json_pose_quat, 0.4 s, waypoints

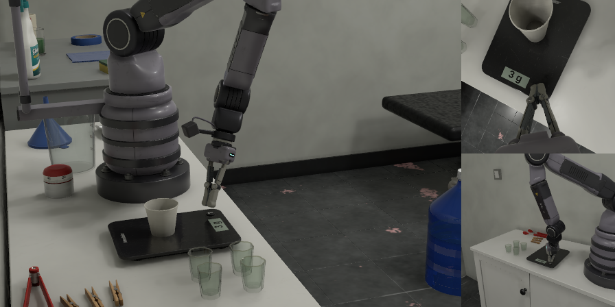R 244 87 50, 26 -32 -91, -78 -63 0, 0. Camera 1579 -246 571, -92 26 -30, 28 96 -3
{"arm": {"position": [0.244, 0.087, 0.050], "rotation": [0.091, 0.882, -0.421, 0.192], "gripper": 0.000}}

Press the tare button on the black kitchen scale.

{"arm": {"position": [0.244, 0.087, 0.039]}}
